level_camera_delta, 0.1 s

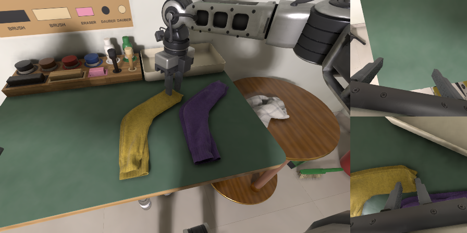R -6 336 420, -7 100 -7, 68 10 73, 30. L -378 261 161, 4 97 25, 99 0 -15, 110. Base. Head -15 48. Camera 1149, 0 74 67, 100 0 0

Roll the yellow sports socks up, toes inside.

R499488499502500499500 B500500500
